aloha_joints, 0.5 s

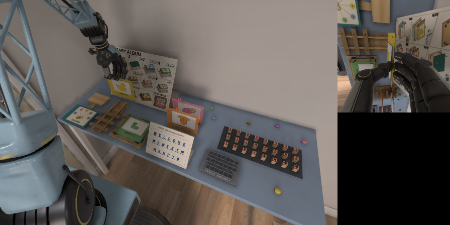R joints -30 27 -6 107 -4 39 33, 673 259 1017, 17 -3 -99, 98 -9 17, 0, tips 0 -12 175, 30 9 178, 0 9 178, -30 8 178. Torso joints 507. Base. Camera 51 -281 1540, 63 26 -73, 34 -94 -4
[-0.529, 0.464, -0.112, 1.866, -0.072, 0.673, 0.582, 0.00, 0.000, -0.012, 0.175, 0.030, 0.009, 0.178, 0.000, 0.009, 0.178, -0.030, 0.008, 0.178, 0.507, 0.000, 0.000, 0.000]

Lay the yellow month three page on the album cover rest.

[-0.630, 0.607, -0.059, 1.656, 0.027, 0.867, 0.662, 0.00, 0.000, -0.007, 0.173, 0.030, 0.005, 0.176, 0.000, 0.005, 0.176, -0.030, 0.004, 0.177, 0.506, 0.000, 0.000, 0.000]
